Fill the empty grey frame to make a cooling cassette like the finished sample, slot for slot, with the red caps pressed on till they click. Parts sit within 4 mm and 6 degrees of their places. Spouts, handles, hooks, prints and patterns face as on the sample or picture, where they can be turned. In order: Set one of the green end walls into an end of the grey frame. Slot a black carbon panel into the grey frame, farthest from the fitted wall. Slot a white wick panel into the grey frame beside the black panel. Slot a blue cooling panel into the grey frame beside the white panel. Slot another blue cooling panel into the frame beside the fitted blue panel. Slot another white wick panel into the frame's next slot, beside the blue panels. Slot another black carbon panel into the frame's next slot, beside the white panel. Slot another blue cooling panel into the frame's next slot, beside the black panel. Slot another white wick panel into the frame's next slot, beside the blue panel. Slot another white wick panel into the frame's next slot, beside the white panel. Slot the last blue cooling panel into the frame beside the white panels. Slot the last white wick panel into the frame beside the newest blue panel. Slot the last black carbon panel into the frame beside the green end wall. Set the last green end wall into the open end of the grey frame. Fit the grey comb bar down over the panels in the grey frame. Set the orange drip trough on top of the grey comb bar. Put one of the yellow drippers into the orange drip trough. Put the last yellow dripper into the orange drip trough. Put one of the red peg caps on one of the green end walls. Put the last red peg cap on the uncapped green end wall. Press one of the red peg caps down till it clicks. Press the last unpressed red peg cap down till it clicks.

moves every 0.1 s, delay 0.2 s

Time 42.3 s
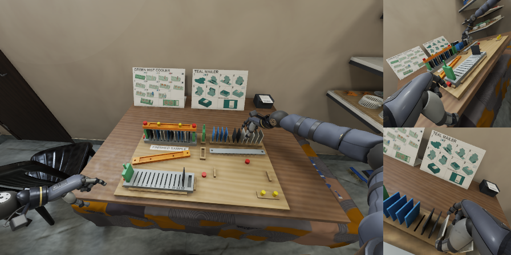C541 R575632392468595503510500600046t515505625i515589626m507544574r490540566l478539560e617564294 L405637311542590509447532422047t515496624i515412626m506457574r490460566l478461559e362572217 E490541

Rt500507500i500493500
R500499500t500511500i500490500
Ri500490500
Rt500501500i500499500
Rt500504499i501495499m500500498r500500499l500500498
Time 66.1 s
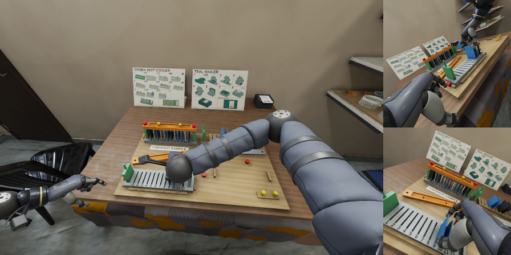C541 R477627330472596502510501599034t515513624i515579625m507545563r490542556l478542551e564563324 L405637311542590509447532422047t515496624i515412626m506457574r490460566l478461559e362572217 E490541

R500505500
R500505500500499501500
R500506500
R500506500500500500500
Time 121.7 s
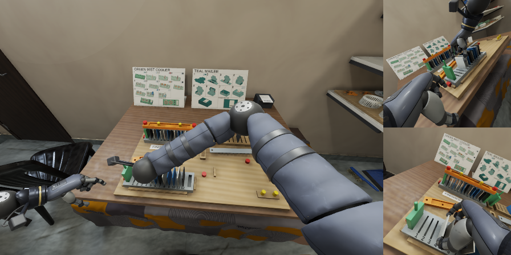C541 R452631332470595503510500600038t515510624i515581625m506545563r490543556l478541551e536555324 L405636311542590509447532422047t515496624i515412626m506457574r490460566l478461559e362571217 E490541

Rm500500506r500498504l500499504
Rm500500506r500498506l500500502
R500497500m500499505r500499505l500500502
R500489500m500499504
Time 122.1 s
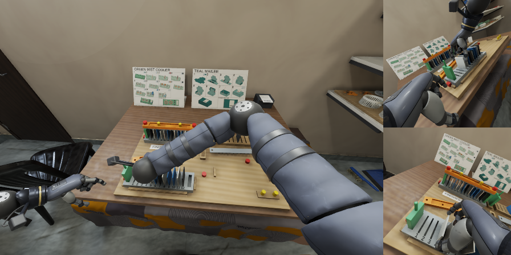C541 R452631332470595503510500600047t515505624i515588625m506544569r490541560l478540555e536555324 L405636311542590509447532422047t515496624i515412626m506457574r490460566l478461559e362571217 E490541

R502481501
R511474506r500500501l501500502
R521474513500500501500e526479504
R533484522e536484504
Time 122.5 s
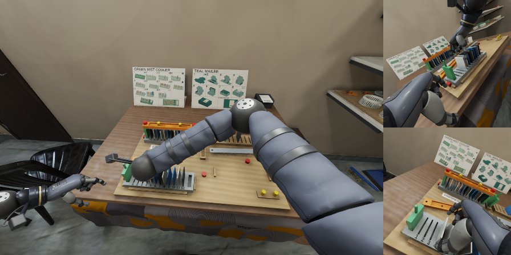C541 R452627333470595503510500600047t515504624i515589625m506543574r490540565l478540557e537553324 L405636311542590509447532422047t515496624i515412626m506457574r490460566l478461559e362571217 E490541

R543496527l500500501e546491503
R547502530e551496501
R547502530e548496497
R546503529e546497495
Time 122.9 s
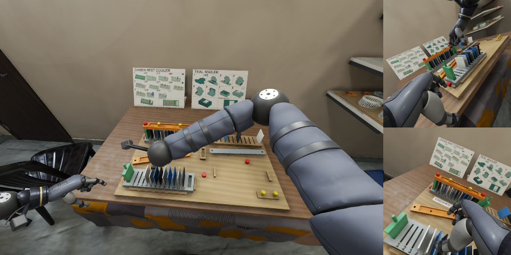C541 R465621341470595503510500600047t515504624i515589625m506543574r490540566l479539559e552547326 L405637311542590509447532422047t515496624i515412626m506457574r490460566l478461559e362572218 E490541

R546502529500500501500e545499492
R546501530e545496489
R547504529e542499487
R546501530e539498486
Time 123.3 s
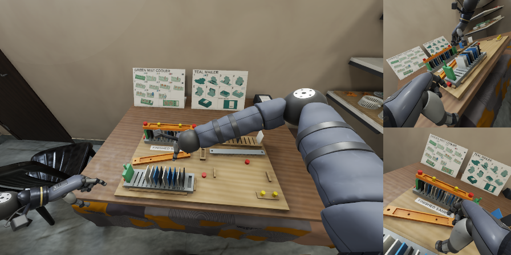C541 R485622353469595503510500600047t515504624i515589625m506543574r490540566l479539559e573547323 L405637311542590509447532422047t515496624i515412626m506457574r490460566l478461559e362573218 E490541

R546502530e534497486
R546503529e532498485
R546502529501500500500e529501485
R546502530e526500485
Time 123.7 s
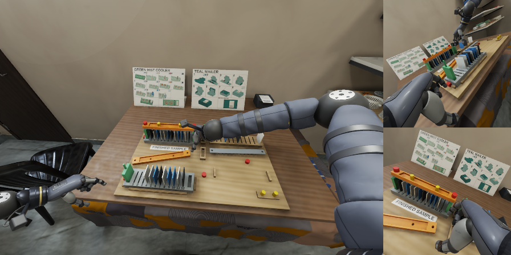C541 R502622364468595503510500600047t515504624i515589625m506543574r490540566l479539559e589545317 L405636311542590509447532422047t515496624i515412626m506457574r490460566l478461559e362572217 E490541

R547503530500500501500e522498486
R546502530e518500488
R546501530e516505489
R546503529
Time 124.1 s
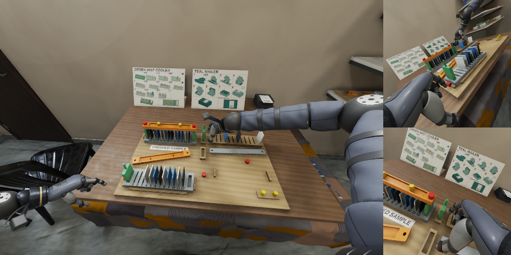C541 R525624378468595503509500600047t515504624i515589625m506543574r490540566l479539559e600545311 L405637311542590509447532422047t515496624i515412626m506457574r490460566l478461559e362572217 E490541

R544504528
R535508522
R525513515e504515498
R512517508e501516500
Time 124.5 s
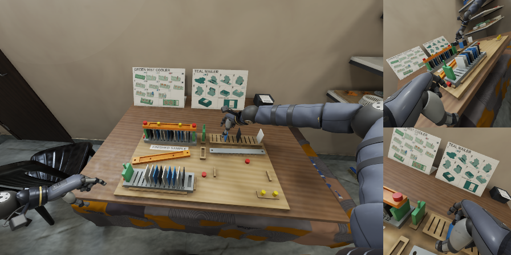C541 R544624390467594503510500600047t515504624i515589625m506543574r490540566l479539559e605546307 L405636311542590509447532422047t515496624i515412626m506457574r490460566l478461559e362572217 E490541

R504517503e498511502
R499510500e498505502
Re500502500
hold
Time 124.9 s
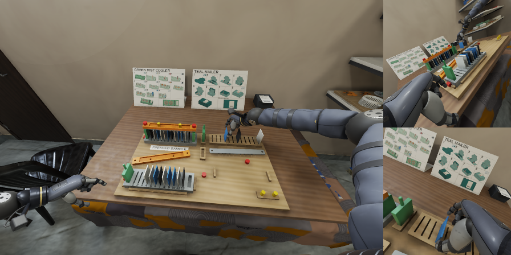C541 R551631394467594503509500600047t515504624i515589625m506543574r490540566l479539559e605552307 L405637311542590509447532422047t515496624i515412626m506457574r490460566l478461559e362572217 E490541

hold
R500500500t500504500i500494500
Rt500511500i500488500
Rt500511500i500489500
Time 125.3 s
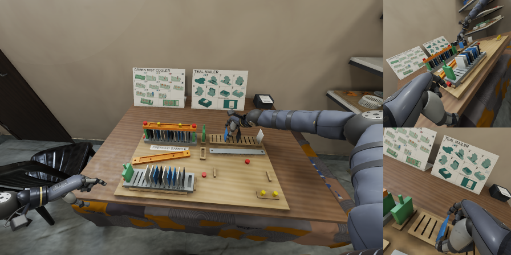C541 R551632394467595503510500600046t515504624i515588625m506543574r490540566l479539559e605553307 L405637311542590509447532422047t515496624i515412626m506457574r490460566l478461559e362572218 E490541

Rt500509500i500495500
R501500499t501500500
Rt501503500i501493500m500500499r500500499l500500499
Rt501508499i501488499m500500497r500500497l500500497
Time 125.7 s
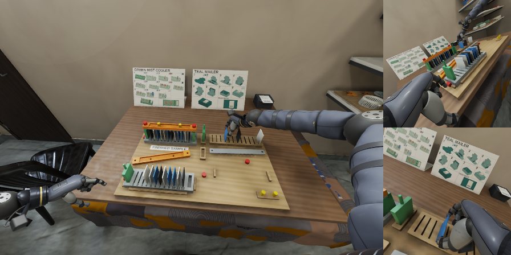C541 R551632394468595503510500600034t514512625i515580625m506543574r490540566l479539559e605553307 L405637311542590509447532422047t515496624i515412626m506457574r490460566l478461559e362572217 E490541

Rt500511499l501500497
Rt500513498i501487498m500500497r500500497
R500500500m500500497r500500497l501501498
R500500500500500501500t500512499m500500497l500500498
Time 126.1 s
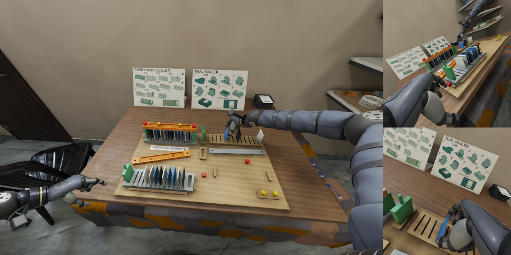C541 R551632394468595503510500600034t515512624i515578626m506543571r490540563l479539557e605553307 L405637311542590509447532422047t515496624i515412626m506457574r490460566l478461559e362572217 E490541

Rm500500497r500500497l500500498
Rm500500497r500500497l500500498
hold
Rt501513499m500500497r500501498l500501498
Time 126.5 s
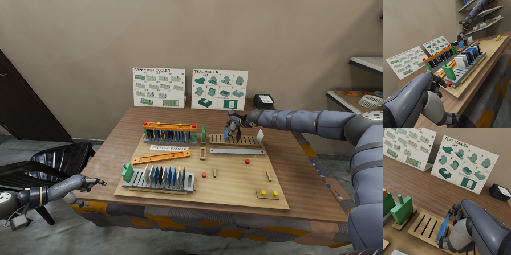C541 R551632394467594503510500600034t515512624i515578625m506543568r490540560l479540554e605553307 L405637311542590509447532422047t515496624i515412626m506457574r490460566l478461559e362572217 E490541

R500498500
R500490500
R498482498m500501498r499501499l500501499
R491478493
R480479487500500499500
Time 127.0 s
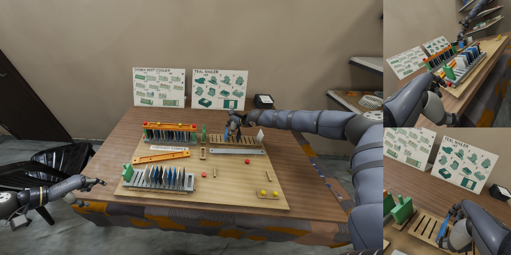C541 R551631394467594503510500600034t515512624i515578625m506543564r491541557l479541552e605552307 L405637311542590509447532422047t515496624i515412626m506457574r490460566l478461559e362572217 E490541

R468482481r500501499e498490501
R459485476e494489504
R456487474
R455487473
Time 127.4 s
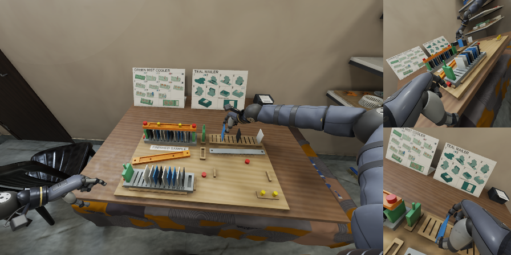C541 R543622389467594504510500600034t515512624i515578625m506544563r490542557l478542551e606548306 L405637311542590509447532422047t515496624i515412626m506457574r490460566l478461559e362572218 E490541

R456487473
R456487473e482494512
R456487473499500499500e477492514
R455487473e473491515
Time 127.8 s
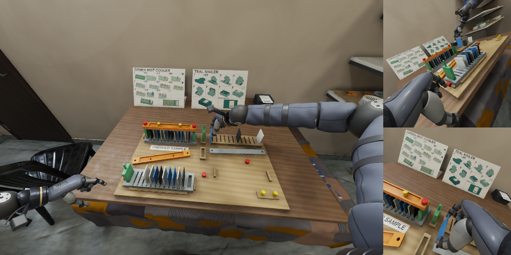C541 R527617380468595504510499600034t515512624i515578625m506544563r490542556l478542551e602546309 L405637311542590509447532422047t515496624i515412626m506457574r490460566l478461559e362572218 E490541

R455488473e473491514
R455487474e470491514
R456487473500499499500e465492514
R456486473e463493513
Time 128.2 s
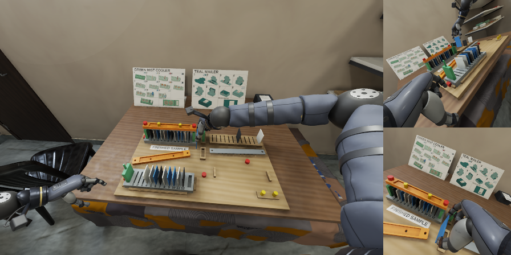C541 R508612368469595503510500599034t515512624i515578625m506544563r490542556l478542551e592542315 L405637311542590509447532422047t515496624i515412626m506457574r490460566l478461559e362572217 E490541

R456487473e462491511
R455487473e459490509
R456487473
R456486474
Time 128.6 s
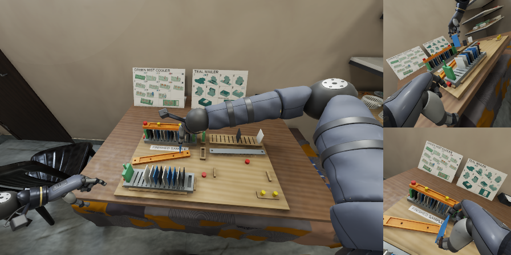C541 R486605356469595503509500600034t515512624i515578625m506544563r490542556l478542551e576539321 L405637311542590509447532422047t515496624i515412626m506457574r490460566l478461559e362572217 E490541

R456487473500500499500
R456489473e451492500
R456495473e450494497
R458505475e453502496
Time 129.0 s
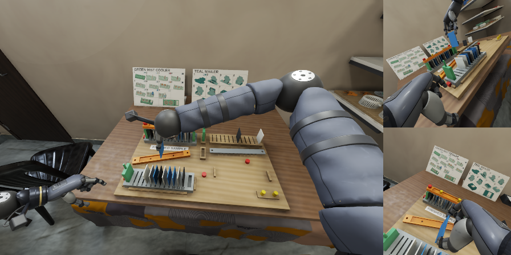C541 R467599345470595503509500600034t515512624i515578625m506544563r490542556l478542551e558536324 L405636311542590509447532422047t515496624i515412626m506457574r490460566l478461559e362572217 E490541

R467523480499500500500e460515497
R478539487e469523498
R491548495500500500500
R498547499e492535502
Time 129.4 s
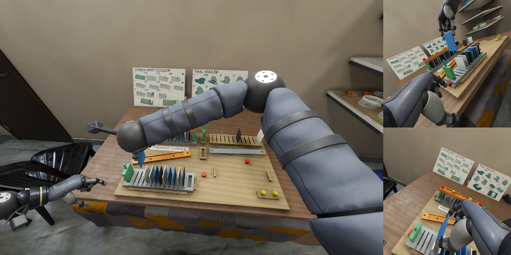C541 R449602335471596503509500600034t515512624i515578625m506544563r490542556l478542551e538537323 L405637311542590509447532422047t515496624i515412626m506457574r490460566l478461559e362572218 E490541

R501537500500500499500e498536502
R501525500
R501512500
R500503499
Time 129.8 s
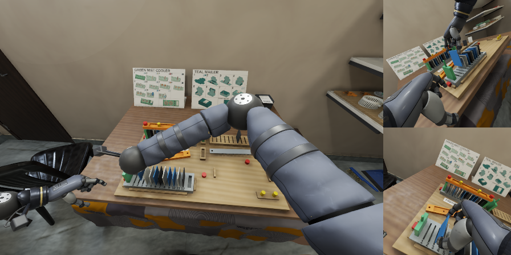C541 R447622333472596502510500600034t515512624i515578625m506544563r490542556l478542551e533551323 L405637311542590509447532422047t515496624i515412626m506457574r490460566l478461559e362572217 E490541

hold
hold
hold
R501502501500500501500
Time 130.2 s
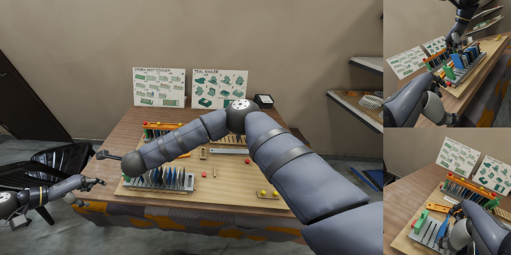C541 R447624333472596503510500600034t515512624i515578625m506544563r490542556l478542551e533553323 L405637311542590509447532422047t515496624i515412626m506457574r490460566l478461559e362572217 E490541

R501504501
R501505500
R500505500
R500506500
R500506500
